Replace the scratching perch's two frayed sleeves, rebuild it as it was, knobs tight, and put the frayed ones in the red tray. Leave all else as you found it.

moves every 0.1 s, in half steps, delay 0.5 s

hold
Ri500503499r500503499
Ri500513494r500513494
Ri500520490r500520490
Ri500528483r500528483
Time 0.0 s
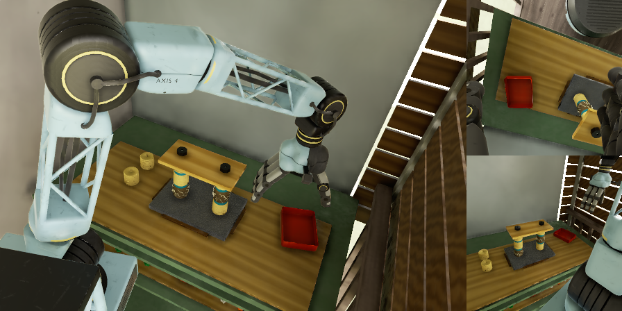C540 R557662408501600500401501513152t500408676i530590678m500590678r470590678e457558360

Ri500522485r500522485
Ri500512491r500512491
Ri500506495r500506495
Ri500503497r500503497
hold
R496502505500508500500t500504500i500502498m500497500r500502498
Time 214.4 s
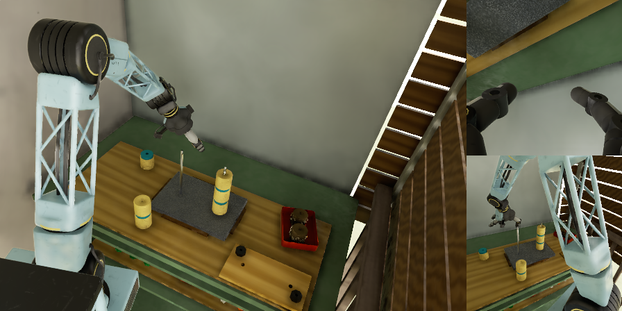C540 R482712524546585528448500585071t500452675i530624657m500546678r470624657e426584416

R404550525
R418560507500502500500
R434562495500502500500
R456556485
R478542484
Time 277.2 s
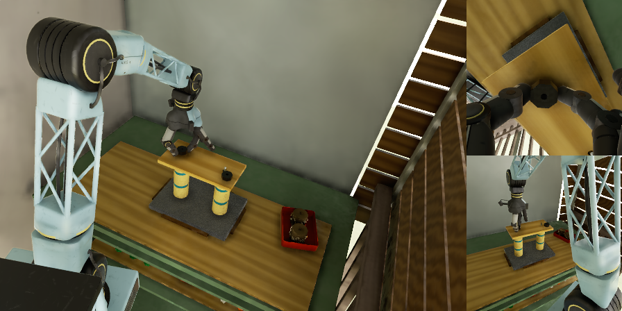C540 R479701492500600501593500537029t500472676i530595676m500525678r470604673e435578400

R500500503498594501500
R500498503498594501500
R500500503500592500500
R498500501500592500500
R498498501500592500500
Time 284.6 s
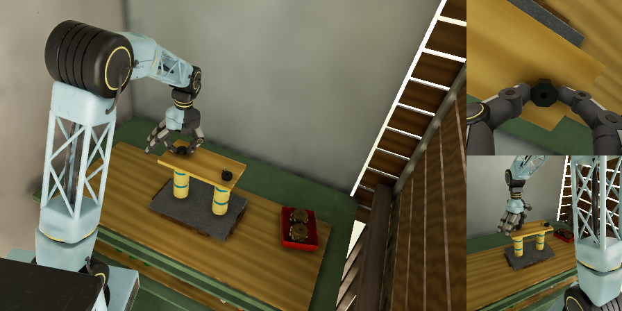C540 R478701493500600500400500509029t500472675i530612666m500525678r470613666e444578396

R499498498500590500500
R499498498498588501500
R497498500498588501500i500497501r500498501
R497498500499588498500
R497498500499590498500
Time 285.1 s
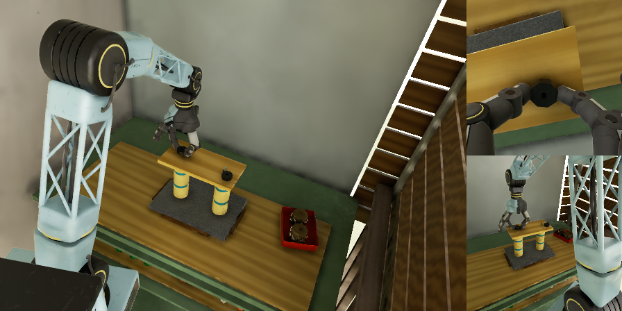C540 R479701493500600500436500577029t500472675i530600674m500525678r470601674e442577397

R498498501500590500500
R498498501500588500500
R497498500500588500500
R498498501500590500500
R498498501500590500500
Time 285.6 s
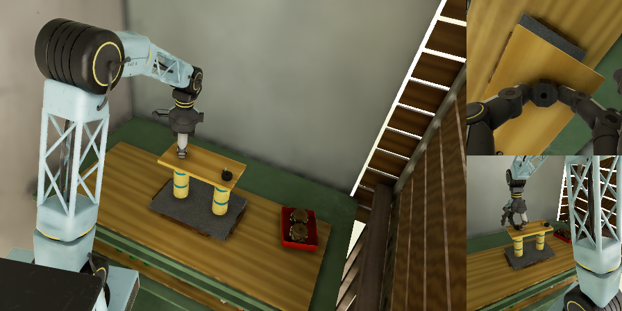C540 R479701493500600500509500600029t500472675i530595676m500525678r470598676e439578398

R498498501500588500500
R497498502500588500500
R497498502500588500500
R498498501498590501500
R498498501498590501500
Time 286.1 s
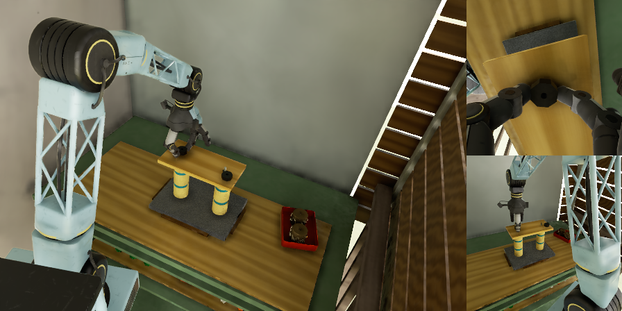C540 R479701493500600500577500563029t500472675i530594676m500525678r470597676e436578399

R500498503500590500500
R500498503500592500500
R500498503500592500500
R500498503500592500500
R500498503500592500500
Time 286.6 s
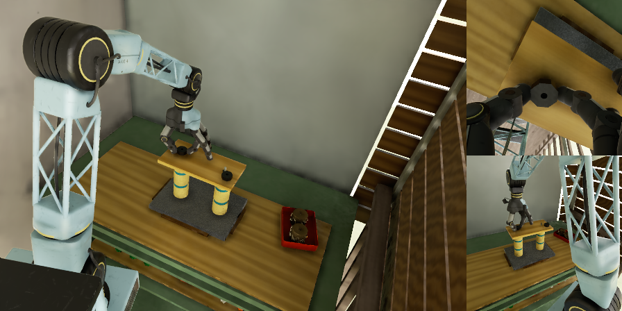C540 R479701492500600500599500490029t500472675i530594676m500525678r470597676e434578401

R500498503500594500500
R500498503500594500500
R501498502500592500500
R501498502500590500500
R501498502500564500500
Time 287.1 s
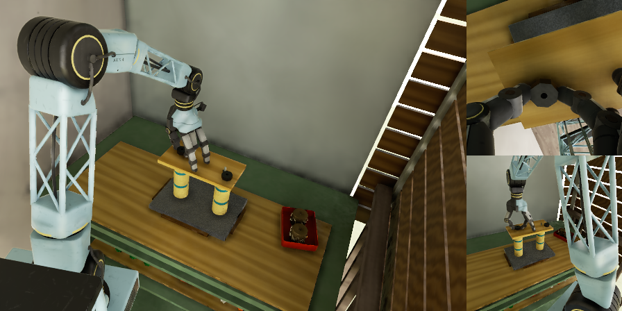C540 R478701492500600500561500421029t500472675i530594676m500525678r470597676e430578402

hold
hold
R501498502500500500500
hold
hold
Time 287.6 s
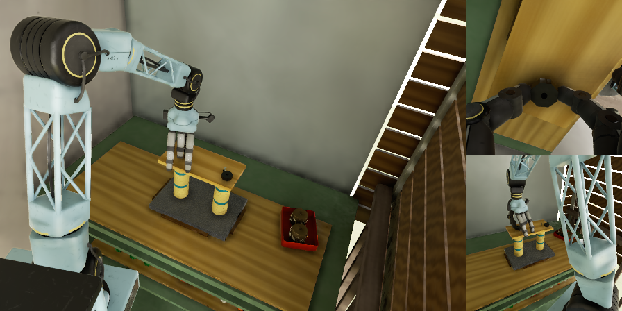C540 R478701493500600500485500401029t500472675i530594676m500525678r470597676e427579404

R501498502500496500500t500512497m500481494
R501498502500492500500t500505499m500492498
R501498502500490500500t500499500m500499500
R501500502500490500500m500500499
R500500500500492500500t500499500m500500499
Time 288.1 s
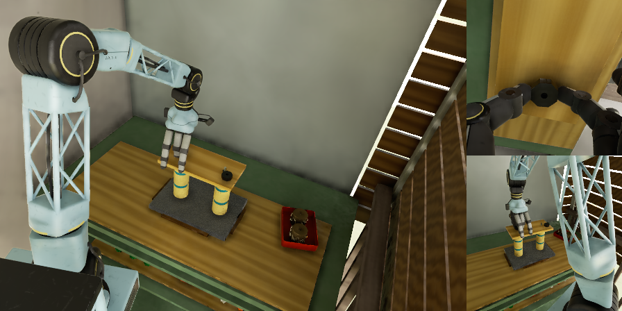C540 R478701493500600500479500402029t500472675i530594676m500525678r470597676e426579404

R500500500500486500500t500499500
R502500499502458499500t500497500m500501500
R502500499502428499500t500493500i500507497m500506500r500506497
R500500500500410500500t500491500i500516491m500509500r500516491
R500498500500408500500t500494500i500517491m500509500r500516490
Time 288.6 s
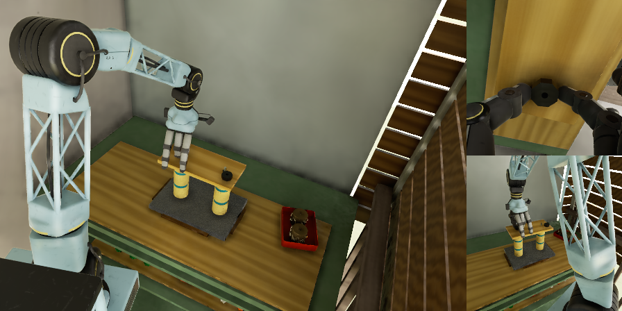C540 R478701493500600500484500401033t500471676i530594676m500527678r470597676e427579404

R500500500500408500500i500516490m500504500r500513491
R499498498501408502500i500514490r500506495
R500500500501406502500i500512491m500499500r500508494
R500500500500406500500i500509493
R500500500500408500500m500499500
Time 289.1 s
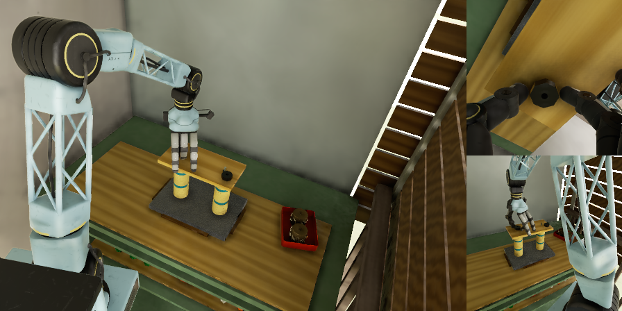C540 R478701493500600500535500406047t500464676i530604671m500534678r470608670e430578402

R500500500500408500500r500505496
R502500499501410502500r500505495
R500498500501412502500r500505495
R500498500500412500500r500505496
R500500500500412500500r500503497
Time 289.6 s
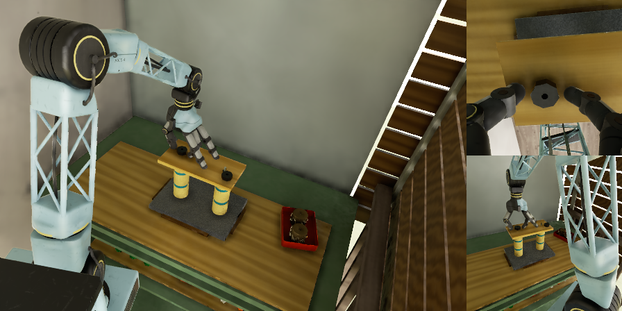C540 R478701493500600500593500463050t500463676i530624658m500536678r470617663e433578401

R500500500500412500500
R500500500501410502500r500505496
R500498500501410502500r500505496
R500500500500412500500
R500500500500412500500r500504496
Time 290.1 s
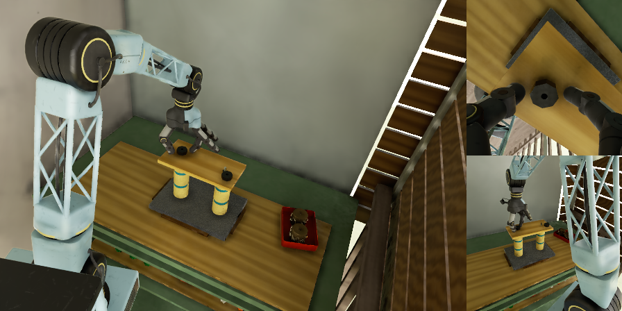C540 R478701493500600500592500540050t500463676i530625657m500536678r470620661e436578400

R500500500500412500500r500502498
R502498499501412502500
R500498500501412502500
R500500500500412500500
R500500500500412500500
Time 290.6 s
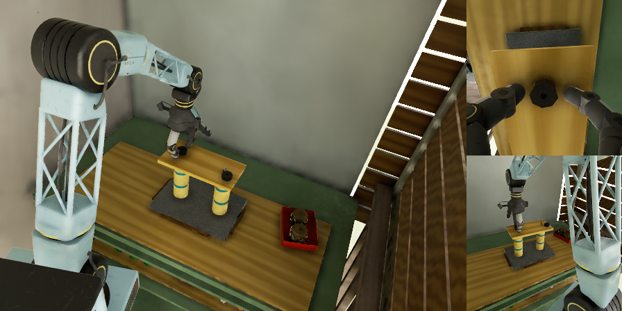C540 R478701493500600500536500593050t500463676i530625657m500536678r470623658e439578399

R500500500500410500500
R502500499500410500500
R500500500500412500500
R500500500501412502500
R500498500501412502500
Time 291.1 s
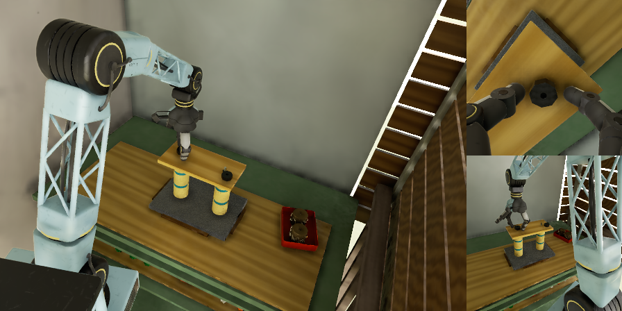C540 R478701493500600500459500591050t500463676i530625657m500536678r470625657e442578398

R500500500500412500500
R500500500500412500500
R500500500500412500500
R502498499501410502500
R500500500501410502500
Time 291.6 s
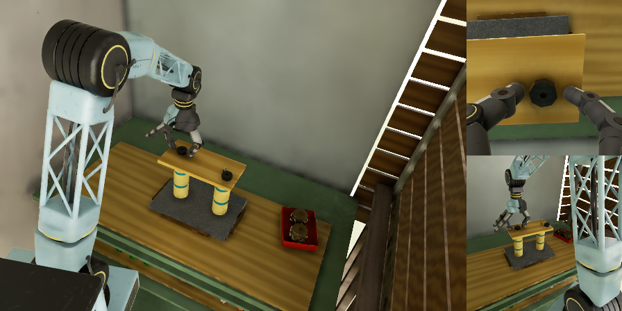C540 R478701493500600500406500535050t500463676i530625657m500536678r470625657e444578396

R500500500500428500500t500503500m500497500
Rt500506500m500493500
R499500498500496500500t500510500m500490500
R500500500500508500500t500511500m500489500
R500500500500508500500t500512500m500489500
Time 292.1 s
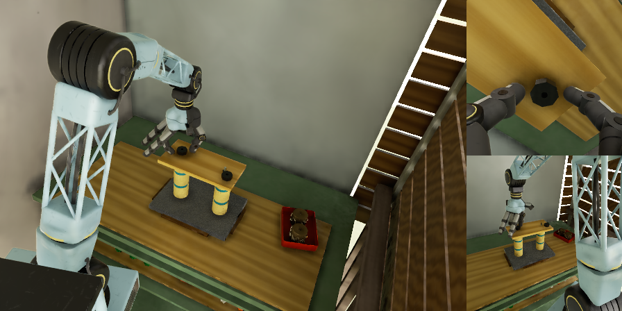C540 R478701493500600500409500458050t500463676i530625657m500536678r470625657e447578395

R500500500500508500500t500501499m500497499
R500500500500522500500t500505498i500497503m500489496r500495504
R500500500500552500500t500511495i500493506m500481492r500493506
R500500500500578500500t500513495i500491508m500479492r500493506
R500498500500588500500t500515495i500492506m500478492r500492506
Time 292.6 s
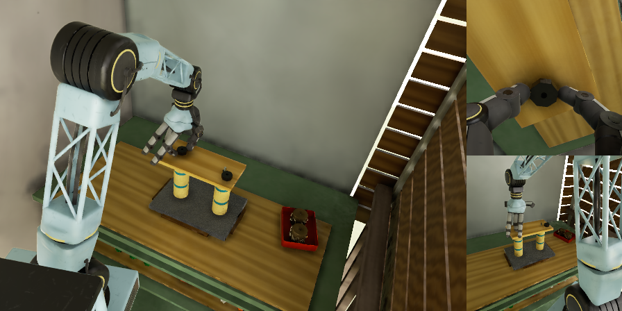C540 R479701493500600500420500440032t500471676i530625657m500527678r470625657e447578395

R500498500500590500500i500492506r500492506
R500498500500590500500i500493505r500492506
R500498500499590498500r500492505
R500498500499588498500r500492505
R498498501500588500500i500501499r500492505
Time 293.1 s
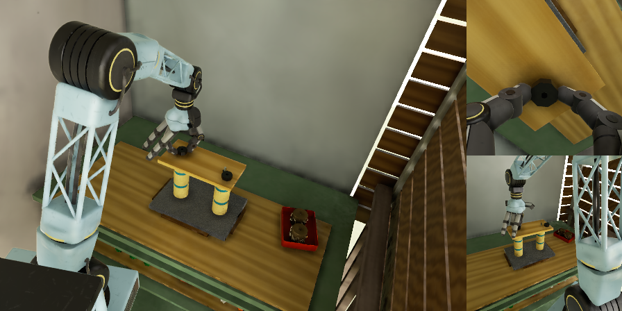C540 R478701493500600500403500477029t500472675i530618663m500525678r470618663e446578396

R500498500500588500500r500492505
R500498500500590500500
R498498501499590498500
R498498501500588500500
R498498501500588500500
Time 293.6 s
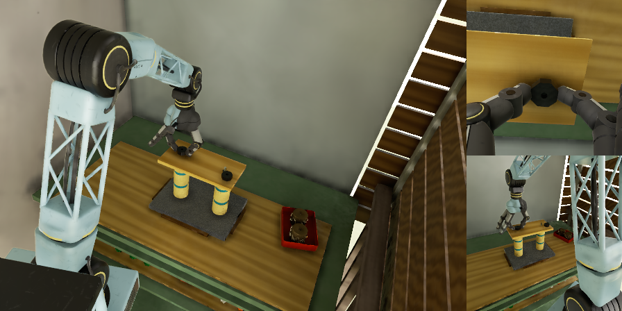C540 R479701493500600500415500553029t500473675i530606672m500525678r470606671e443578397

R500498500500588500500
R498498501499590498500
R498498501500590500500
R498498501500590500500
R498498501500588500500
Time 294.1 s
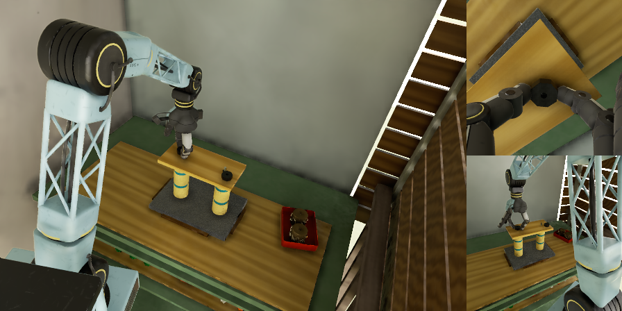C540 R479701493500600500478500597029t500472675i530603674m500525678r470599675e441577398

R498498501500588500500
R498498501500588500500
R498498501500590500500
R498498501498590501500e482502509
R498498501498588501500
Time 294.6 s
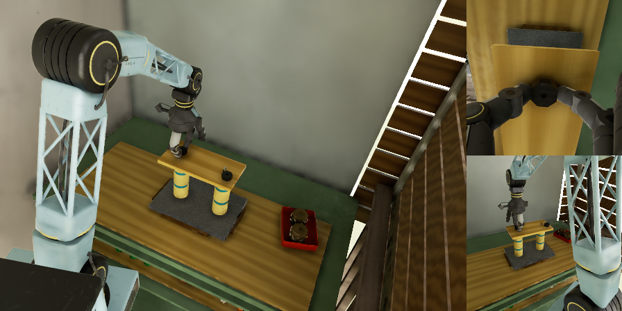C540 R479701493500600500554500584029t500472675i530603674m500525678r470599675e438578399

R498500501500588500500
R498498501499590498500
R498498501500592500500
R500500503500592500500
R498498501500592500500
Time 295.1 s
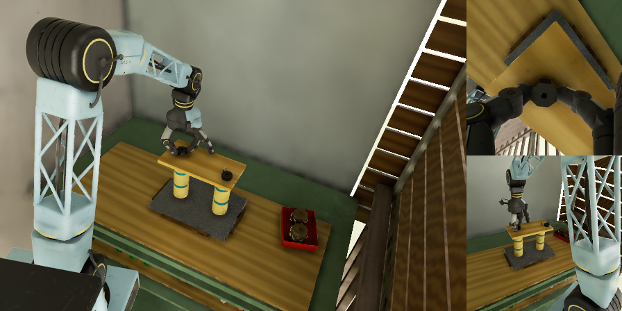C540 R479701493500600500598500521029t500472675i530603674m500525678r470599675e434578400

R500500503498592501500
R501500502500592500500
R500498500500592500500
R500498500500592500500
R501500502500594500500
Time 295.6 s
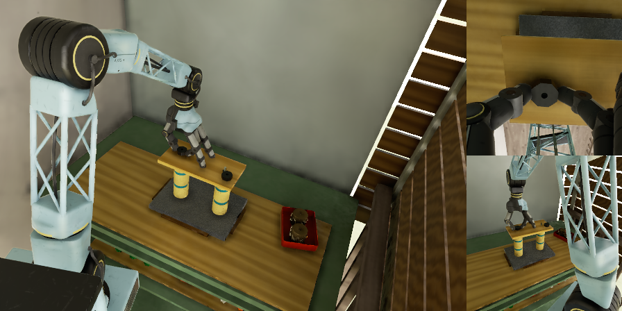C540 R478701493500600500583500444029t500473675i530603674m500525678r470599675e431578402

R500498500500592500500
R500498500500564500500
hold
hold
R500498500500500500500
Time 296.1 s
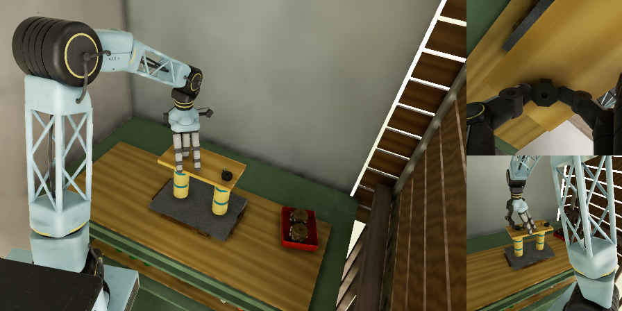C540 R478701493500600500517500401029t500473675i530603674m500525678r470599675e427579403

hold
hold
R500498500500496500500t500512496m500481493r500500499
R500498500500494500500t500505499i500502499m500492498r500500499
R500498500500492500500t500499500i500501500m500500501r500501500
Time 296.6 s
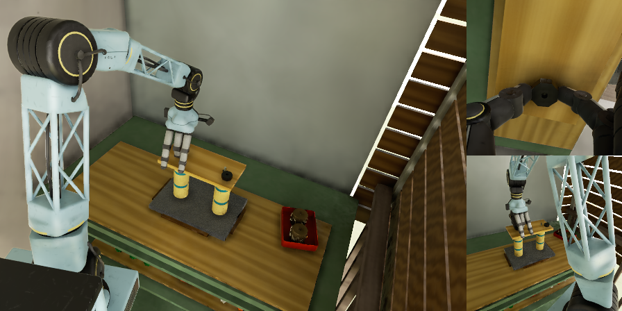C540 R478701493500600500479500402029t500473675i530603674m500525678r470599675e426579404

R500500500500492500500m500501500r500501500
R500500500500492500500t500499500
R500500500500488500500i500499501m500500499
R500500500500460500500t500498500i500502499m500502500r500503498
R500500500500428500500t500493500i500507496m500506500r500508495
R500500500501410502500t500489500i500511492m500509500r500515490
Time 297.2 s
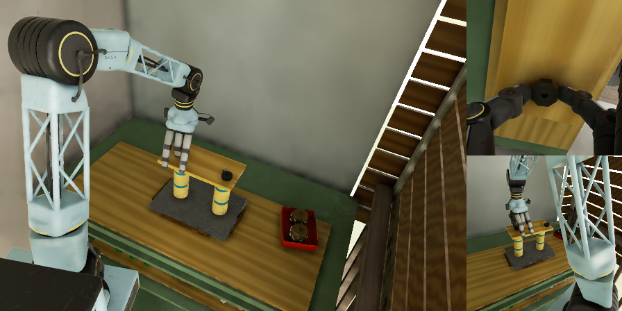C540 R478701493500600500484500401032t500471676i530603673m500527679r470600675e426579404

R500498500501406502500t500492500i500515489r500516489
R502498499503408500500t500496500m500503500r500515489
R502500499502408499500i500509493r500511492
R500500500500408500500i500505495r500508494
R498500501500408500500i500506495
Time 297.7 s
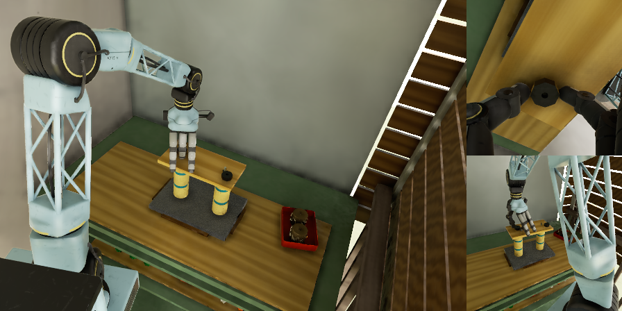C540 R478701493500600500528500404044t500466676i530607671m500533678r470606670e428579403

R500500500500408500500
R500498497501408502500
R500500500501408502500i500501499
R500500500500410500500
R500500500500412500500
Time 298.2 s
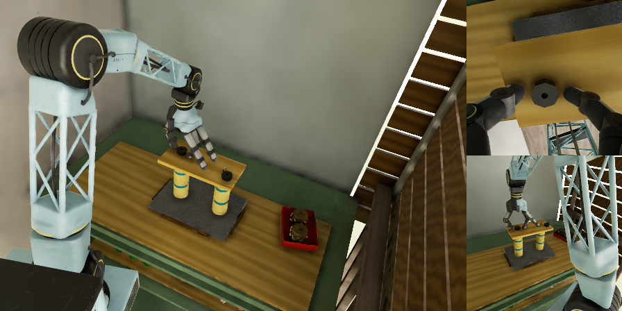C540 R478701493500600500589500455051t500462676i530621660m500536678r470624657e432578401

R500498500500412500500
R500500500501412502500
R500500500500412500500
R502500499500412500500
R500498500500412500500
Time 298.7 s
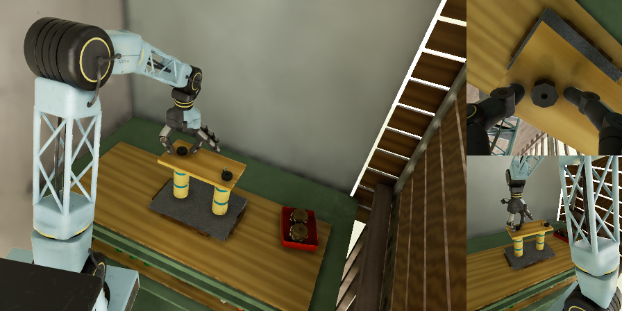C540 R478701493500600500594500533051t500462676i530624657m500536678r470625657e435578400

R500498500501412502500
R500498500501410502500
R502500499500410500500
R502500499500412500500
R500500500500412500500
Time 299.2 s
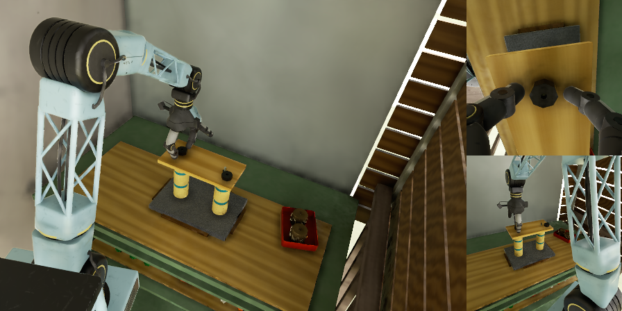C540 R478701493500600500543500590051t500462676i530624657m500536678r470624657e438578399

R500500500501412502500
R500500500500412500500
R500500500500412500500
R500500500500412500500
R500500500501412502500
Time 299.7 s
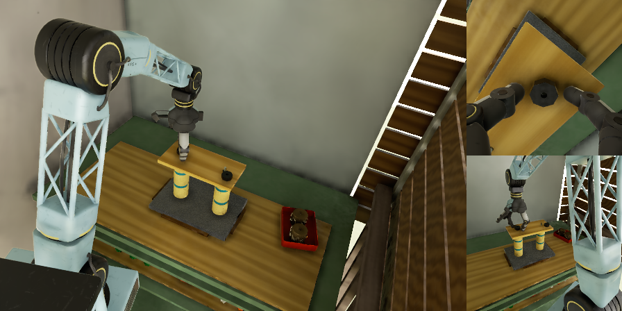C540 R478701493500600500466500594051t500462676i530624657m500536678r470624657e441578398

R500498500501410502500
R500498500500410500500
R500500500500412500500
R500500500500412500500
R500500500500412500500
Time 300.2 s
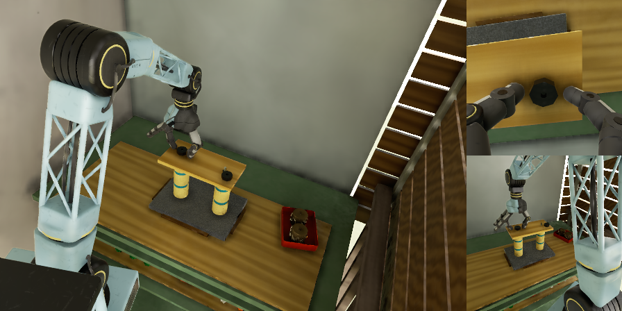C540 R478701493500600500409500543051t500462676i530624657m500536678r470624657e443578397

R500500500500412500500
R500500500501428502500t500503500m500497500
Rt500507500m500493500
R500500500500494500500t500510500m500490500
R498500501500508500500t500512500m500489500
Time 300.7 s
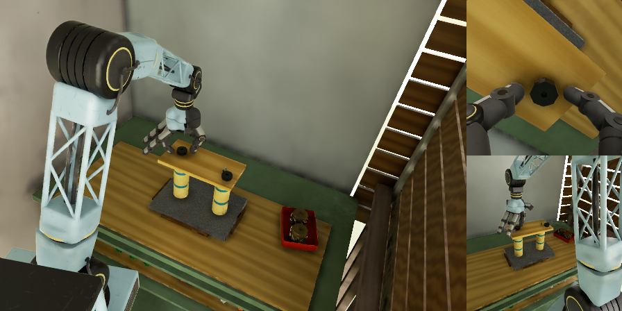C540 R478701493500600500406500465051t500462676i530624657m500536678r470624657e446578396

R500500500500510500500t500512500m500488500
R502500499500508500500t500505498i500499501m500491497
R499500498500522500500t500514494i500494505m500476490r500496503
R499500498500552500500t500523489i500493506m500463481r500492506
R502498499500578500500t500525489i500492506m500462481r500492506
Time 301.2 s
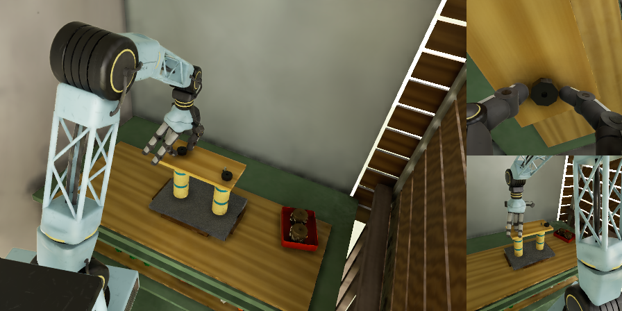C540 R478701493500600500421500439033t500470676i530624657m500527678r470624657e447578395

R500498500499588498500t500527489i500492506m500461481r500492506
R500498500499590498500i500492506r500492506
R499498498500590500500i500492505r500492505
R499498498500590500500i500492505r500492505
R499498498500588500500i500492505r500492505
